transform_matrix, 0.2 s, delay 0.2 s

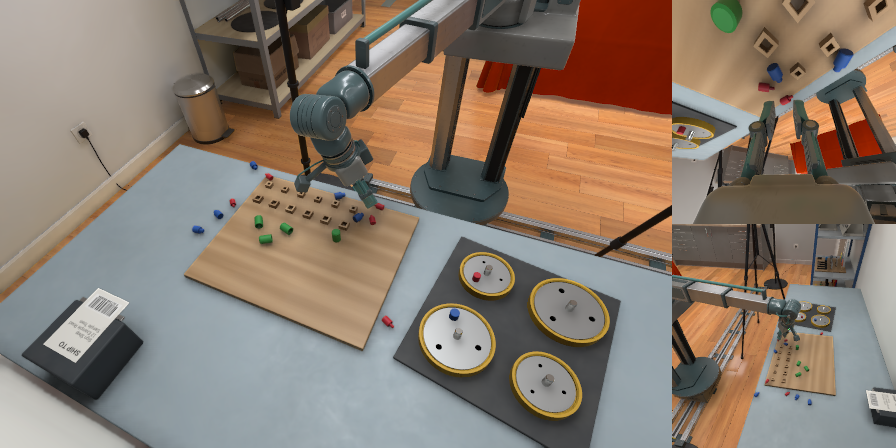R 839 -118 69, -25 26 -93, -71 -70 0, 23. Base. Camera 1369 97 633, -58 -32 -75, -41 91 -7
matrix: 0.657 -0.710 -0.254 0.839 -0.662 -0.704 0.258 -0.118 -0.362 -0.001 -0.932 0.069; gripper: 0.023
base: 0.000 0.000 0.000

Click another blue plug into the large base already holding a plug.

matrix: 0.571 -0.793 -0.210 0.811 -0.745 -0.609 0.272 -0.184 -0.344 0.001 -0.939 0.055
